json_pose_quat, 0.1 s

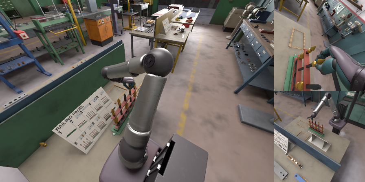R 334 -339 300, -14 -6 -99, -39 -91 11, 3, tips 15 37 123, 25 56 125, 6 54 124, -10 43 56, -22 42 51. Base. Head -56 47. Camera -15 86 853, 38 -56 -73, -83 -56 0
{"arm": {"position": [0.334, -0.339, 0.300], "rotation": [0.041, 0.977, -0.202, -0.061], "gripper": 0.003, "thumb": [0.015, 0.037, 0.123], "index": [0.025, 0.056, 0.125], "middle": [0.006, 0.054, 0.124], "ring": [-0.010, 0.043, 0.056], "little": [-0.022, 0.042, 0.051]}, "base": [0.000, 0.000, 0.000], "head": [-0.982, 0.824]}

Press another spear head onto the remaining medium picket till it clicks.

{"arm": {"position": [0.334, -0.338, 0.292], "gripper": 0.000, "thumb": [0.017, 0.051, 0.118], "index": [0.022, 0.047, 0.122], "middle": [0.006, 0.052, 0.124], "ring": [-0.010, 0.043, 0.055]}}
